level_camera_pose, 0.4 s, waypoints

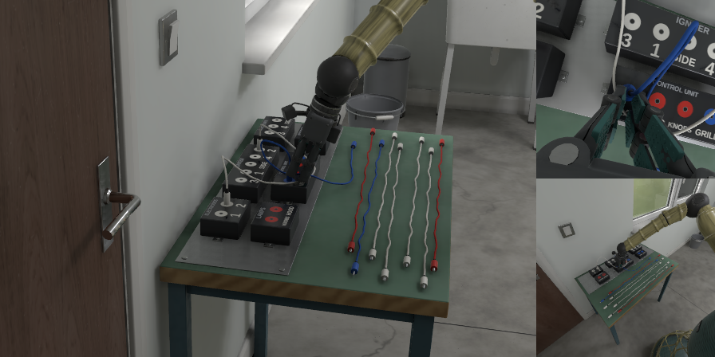R 85 731 1715, -30 95 7, 20 -1 98, 12. Camera 802, 1 40 92, 100 -2 0
R521683679470595507520499598012

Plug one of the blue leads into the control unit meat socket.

R521682679470595507520499598028
